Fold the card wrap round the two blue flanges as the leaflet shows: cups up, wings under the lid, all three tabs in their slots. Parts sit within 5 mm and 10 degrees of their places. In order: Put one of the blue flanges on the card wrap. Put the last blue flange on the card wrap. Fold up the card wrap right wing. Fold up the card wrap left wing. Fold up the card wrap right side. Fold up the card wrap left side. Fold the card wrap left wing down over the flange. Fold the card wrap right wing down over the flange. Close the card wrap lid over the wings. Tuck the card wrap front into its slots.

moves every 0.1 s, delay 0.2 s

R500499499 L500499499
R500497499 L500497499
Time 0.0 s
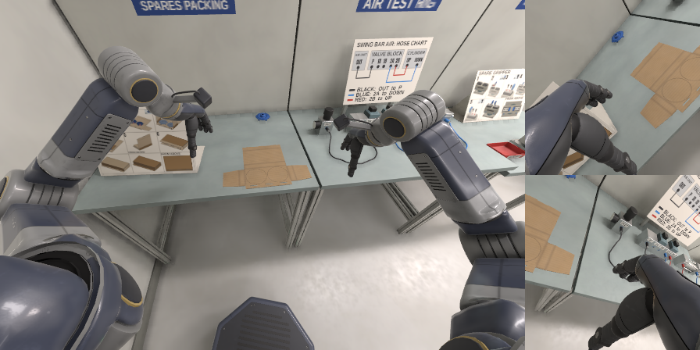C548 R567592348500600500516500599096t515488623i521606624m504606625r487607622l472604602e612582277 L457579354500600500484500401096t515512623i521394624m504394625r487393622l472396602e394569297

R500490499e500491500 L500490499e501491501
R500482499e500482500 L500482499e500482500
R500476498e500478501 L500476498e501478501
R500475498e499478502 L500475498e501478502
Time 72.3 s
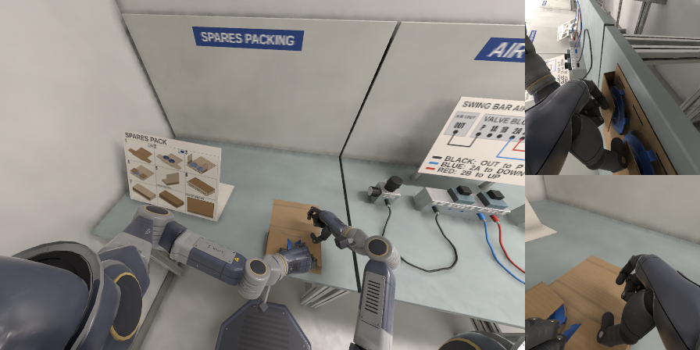C548 R543650322447584512488479597029t516517607i516578607m506544574r490541566l479539560e550634224 L531658302515571569402502519029t516484607i516423607m506456575r490460566l478461560e427609302

R497499511507486491500
R497499512507486491500
R497499513506486492500
R496500514506486492500
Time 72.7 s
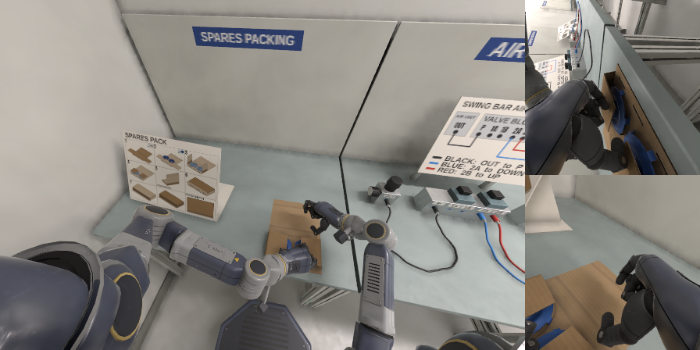C548 R543649328456589510464473589029t516517607i516578607m506544574r490541566l479539560e557635232 L531658302515571569402502519029t516484607i516423607m506456575r490460566l478461560e427609302

R496500514507487491500
R496500515507487491500
R496501515507486492500
R496501514507486492500
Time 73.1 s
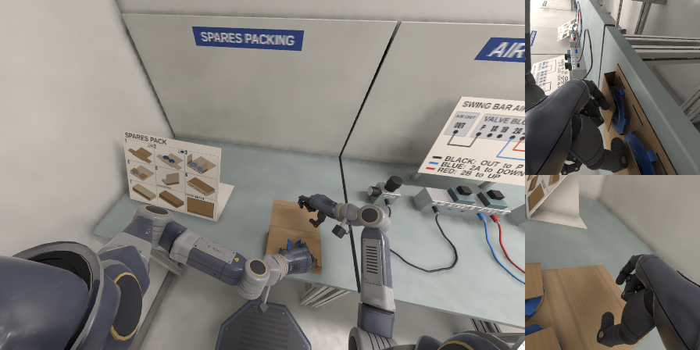C548 R541650334466594510442471576029t516517607i516578607m506544574r490541566l479539560e563634241 L531658301515571569402502519029t516484607i516423607m506456575r490460566l478461560e427609302

R496502513507486491500
R497502513507486491500
R498502513506487492500
R497503513506487492500
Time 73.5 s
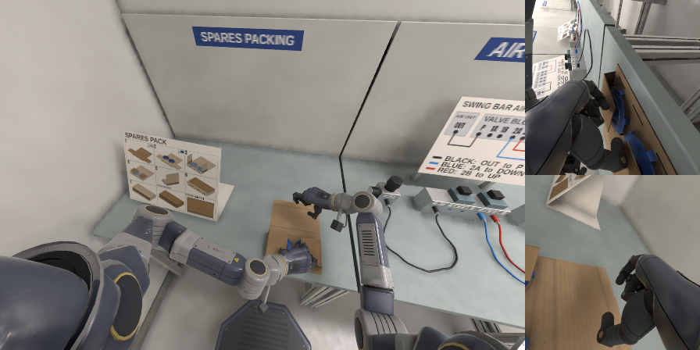C548 R540651341477596514423473558029t516517607i516578607m506544574r490541566l479539560e569632250 L531658301515571569402502519029t516484607i516423607m506456575r490460566l478461560e427609302

R497506516507486491500 Lt501499500i500499502
R497509521507486491500
R498513522507486492500
R500515521507486492500 Lt501500500
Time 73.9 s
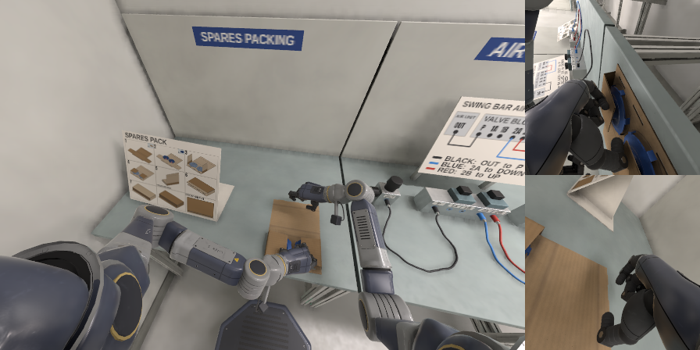C548 R539653348486597519410479538029t516517607i516578607m506544574r490541566l479539560e573628260 L531658301515571569402502519028t516483607i516423607m506456575r490460566l478461560e427609302

R501514517506488492500 L499505500
R500512513505491494500 Lt501501500
R500507507503495497500
R500501502501498499500
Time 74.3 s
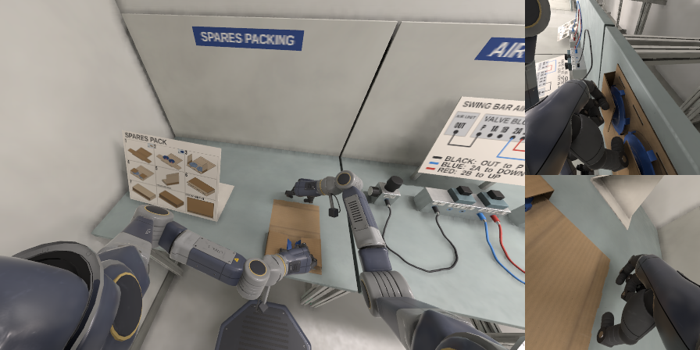C548 R539659357493596526402488518029t516517607i516578607m506544574r490541566l479539560e575623268 L531658301515571569402502519028t516483607i516423607m506456575r490460566l478461560e427609301

hold
Lt500501500
R500500499
R501504499
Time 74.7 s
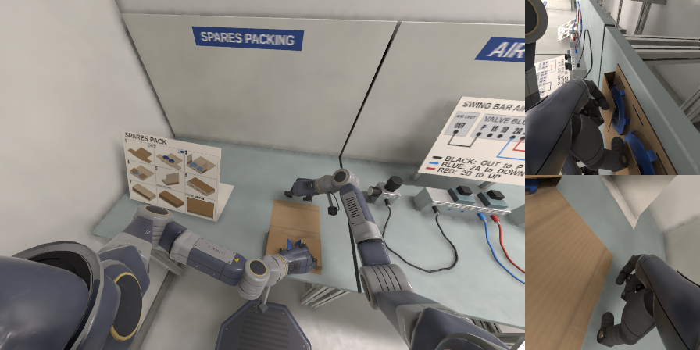C548 R539660359494596527402490515029t516517607i516578607m506544574r490541566l479539560e575623269 L531658301515571569402502519028t516483607i516423607m506456575r490460566l478461560e427609302

R501507499
R501508499
R500508499
R500507499500500499500
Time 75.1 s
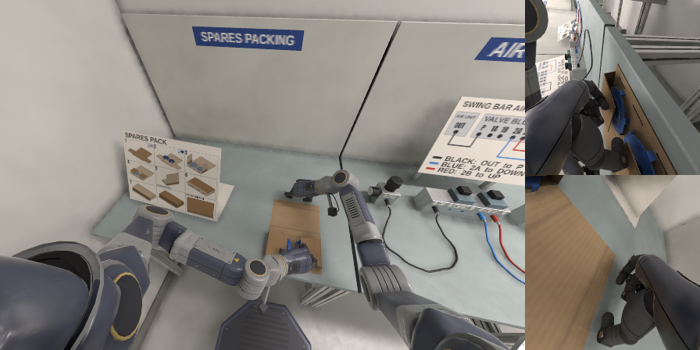C548 R540662359494596527402490515029t516517607i516578607m506544574r490541566l479539560e574623269 L531658301515571569402502519029t516484607i516423608m506456575r490460566l478461560e427609301

R500504499
R499502497
R499502496t500499500 Li500499502
R499502495t501499500
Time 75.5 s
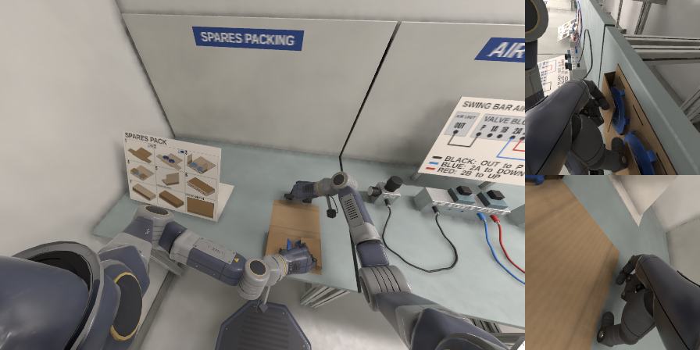C548 R540665359495596527402491515028t516517607i516578607m506544574r490541566l479539560e574623269 L531658301515571569402502519029t516484607i516423608m506456575r490460566l478461560e427609302

R499502494
R499500496t502499500
R500498497t503499500
R500496498t503499500
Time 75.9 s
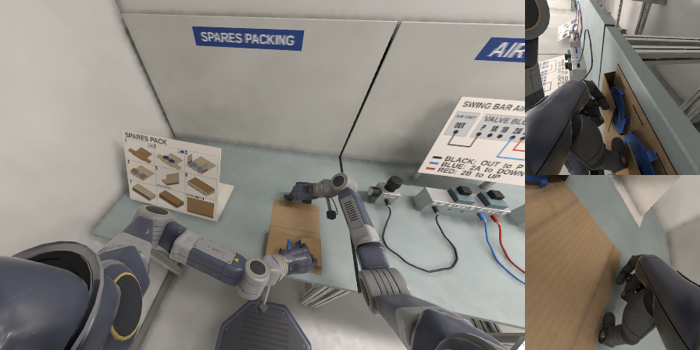C548 R539665357495596527402491515029t514517606i516578607m506544574r490541566l479539560e574624267 L531658301515571569402502519029t516484607i516423608m506456575r490460566l478461560e427609302

R500494499t503499500
R500493499
R500492498
R500490497 Lt499500500
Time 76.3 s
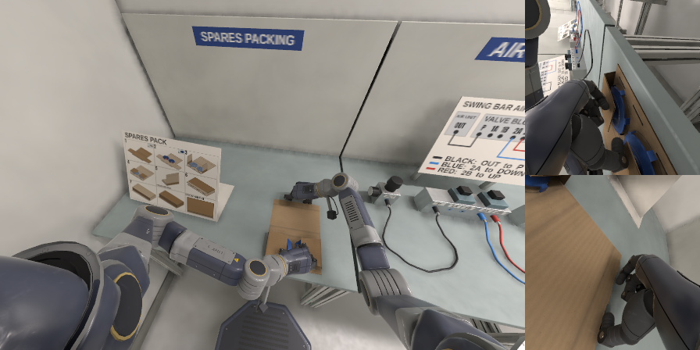C548 R539663357495596527402491515029t516517607i516578607m506544574r490541566l479539560e574624267 L531658301515571569402502519029t516484607i516423608m506456575r490460566l478461560e427609301

R500487497
R499484495t503499500 Li500498501
R499481493
R499478490
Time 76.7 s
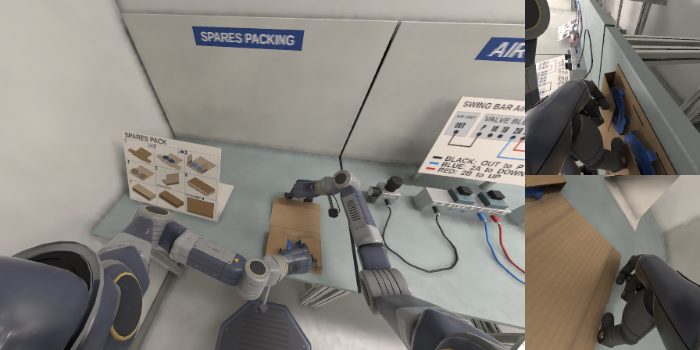C548 R539658356495596527402490515029t515517607i516578607m506544574r490541566l479539560e575624267 L531658301515571569402502519029t515484607i516423608m506456575r490460566l478461560e427609301

R498476487 Lt501500500
R497475483t504499500 Li500499502
R496475479
R496477475t505499500
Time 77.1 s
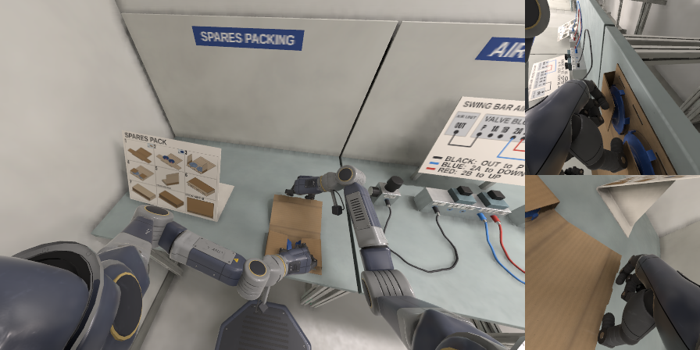C548 R539648352495596528402491515029t514517607i516578607m506544574r490541566l479539560e575624266 L531658301515571569402502519029t515483607i516422607m506456575r490460566l478461560e427609301

R496481475t506499500
R497490483
R499498493
hold
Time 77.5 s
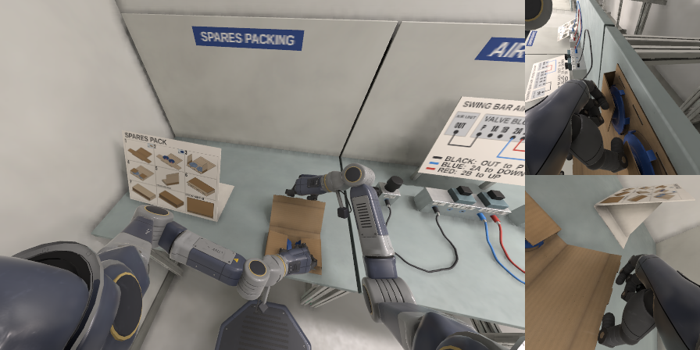C548 R537639344495596528402491515029t516517607i516578607m506544574r490541566l479539560e575626262 L531658301515571569402502519029t516483607i516422607m506456575r490460566l478461560e427609301

hold
R500498503498500501500 Lt501501500i500500502
R502497510496500502500t505498500
R504508522492501502500
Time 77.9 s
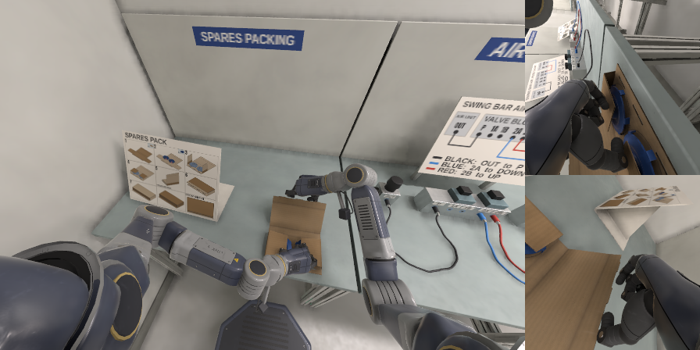C548 R537638344495596527402491515029t516517607i516578607m506544574r490541566l479539560e575625264 L531658301515571569402502519029t516483607i516422607m506456575r490460566l478461560e427609301

R506520531488501502500t498500500
R506529530487500502500t496501500 Li500499502
R504534524488500503500
R502533512488500503500
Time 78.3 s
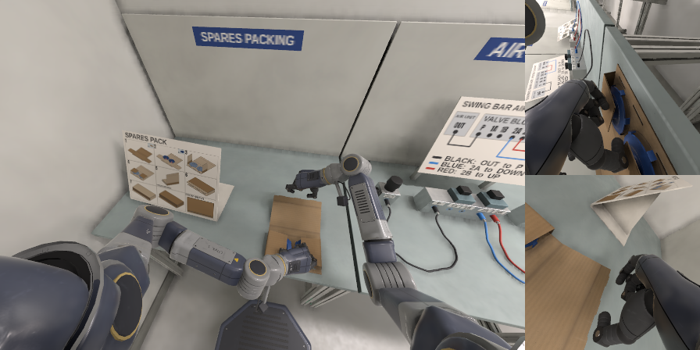C548 R539644354492599512402490517030t519516607i516578607m506544574r490541566l479539560e576618276 L531658301515571569402502519029t516484607i516423608m506456575r490460566l478461560e427609302

R501527501487500502500t499500500
R499516491486500502500 Lt500500499
R497505483485501503500
R496493477484501503500
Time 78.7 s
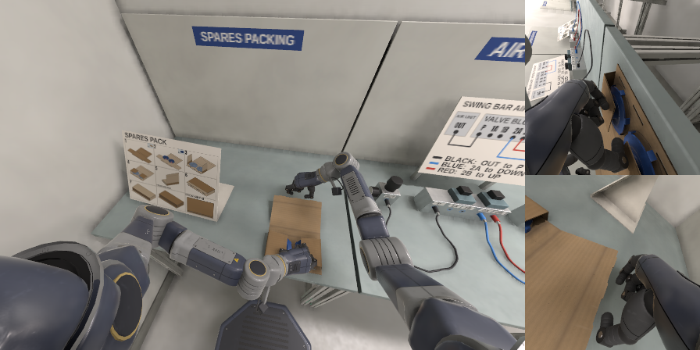C548 R539657357488599492402490518029t516516607i516578607m506544574r490541566l479539560e574611284 L531658301515571569402502519029t516484607i516423608m506456575r490460566l478461560e427609301

R496486474483500503500
R495488472482500503500 Lt500501500
R495494470482500503500
R495503470482499503500e500503497
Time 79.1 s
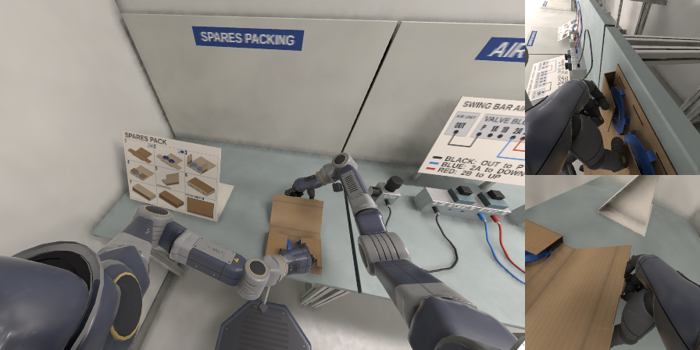C548 R538654346483593468403490522029t516516607i516578607m506544574r490541566l479539560e574612284 L531658301515571569402502519029t516483607i516423608m506456575r490460566l478461560e427609301

R495512472483499503500
R495520474486500503500
R496523477490500502500
R497517482495500501500
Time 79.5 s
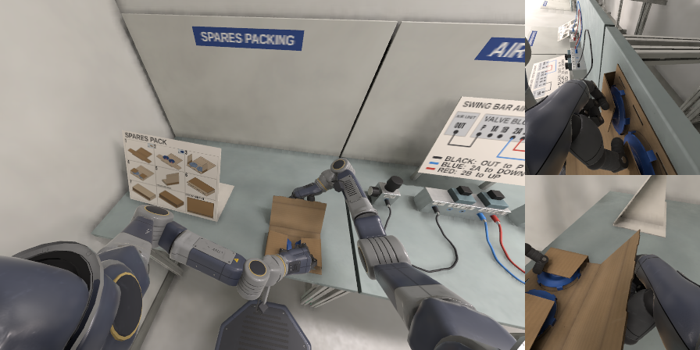C548 R535656333480581445403492524029t516516607i516578607m506544574r490541566l479539560e573614282 L531658301515571569402502519029t516484607i516423608m506456575r490460566l478461560e427609301

R498510487
R499503491
R499497492 Lt499500500
R498495491502500499500 Li500499501
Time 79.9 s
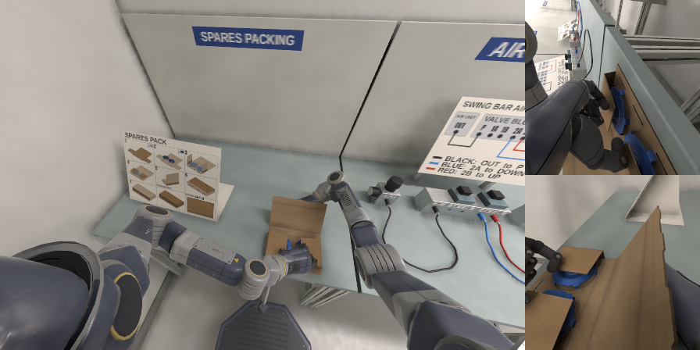C548 R534662326478576439403492524029t516516607i516578607m506544574r490541566l479539560e573617278 L531658301515571569402503519029t516484607i516423608m506456575r490460566l478461560e427609301

R498494489506500499500
R498494487510500498500t504500499
R497496486512500498500 Lt501500500
R497498486513500498500t505499500
